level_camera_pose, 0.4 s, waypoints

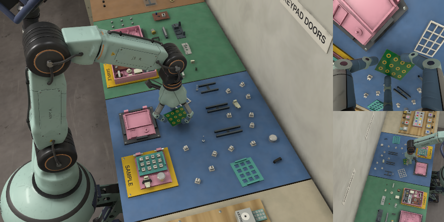R -30 883 773, -2 100 0, 86 2 50, 59, tips 0 -33 139, 36 18 143, -35 18 142. Base. Camera 936, -5 74 67, 100 6 0
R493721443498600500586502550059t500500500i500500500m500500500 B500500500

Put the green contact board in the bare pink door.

R470721447491600499594509534044i493499499m507499499
